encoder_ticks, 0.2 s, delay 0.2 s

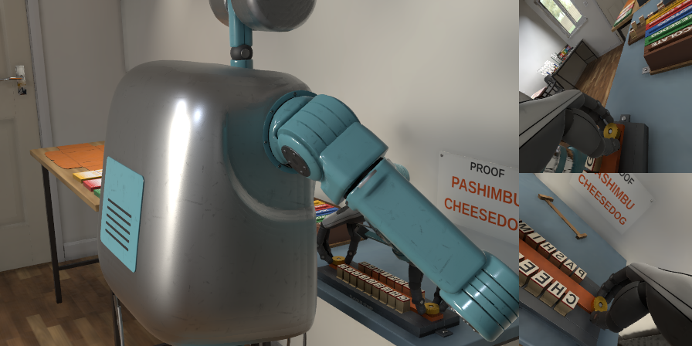R joints 43 42 -72 133 6 -94 80, 397 -143 45, 3 0 -100, 100 -8 3, 25, tips 16 26 124, 24 65 126, 6 65 125. L joints 89 16 -109 88 98 -102 -152, 396 146 44, -1 2 -100, 69 -72 -2, 25, tips 14 -26 125, 24 -67 126, 6 -65 125. Torso joints 255. Base. Camera -433 -982 589, 47 85 -24, 87 -49 -3
2535,2522,1225,3558,2112,979,2961,25,16,26,124,24,65,126,6,65,125,3058,2232,807,3051,3158,890,321,25,14,-26,125,24,-67,126,6,-65,125,255,0,0,2048

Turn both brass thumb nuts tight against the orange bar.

2648,2698,1172,3531,2377,1429,2526,33,15,22,124,24,70,126,6,71,125,3019,2333,887,2991,3304,993,610,34,16,-20,124,24,-72,125,6,-70,125,255,0,0,2048
